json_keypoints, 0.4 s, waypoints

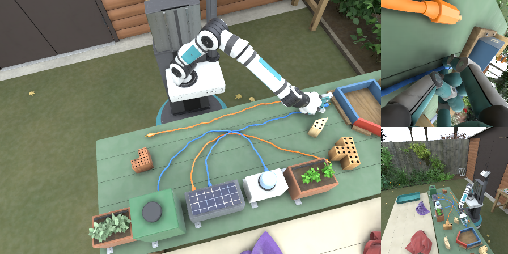R 452 603 13, -5 76 -64, 55 56 62, 28, tips 0 30 95, 10 -5 148, 16 22 108, -7 6 147, 16 4 113. Base. Camera 986 -10 1028, -48 -1 -88, 16 98 -10
{"arm": {"points": [458.5, 511.7, 90.1, 439.1, 590.0, -1.9, 465.3, 616.9, 27.9], "thumb": [0.0, 29.9, 95.3], "index": [10.0, -5.2, 148.0], "middle": [16.0, 21.8, 108.5], "ring": [-6.7, 6.0, 147.0], "little": [15.9, 4.3, 113.3]}, "base": [0.0, 0.0, 0.000]}

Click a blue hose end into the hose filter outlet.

{"arm": {"points": [447.5, 507.7, 156.1, 440.8, 588.2, 64.5, 468.4, 609.5, 92.0], "thumb": [0.0, 27.6, 100.5], "index": [-2.1, -0.3, 141.3], "middle": [16.4, 22.4, 108.7], "ring": [2.5, -4.7, 138.8], "little": [18.6, 6.0, 107.0]}}
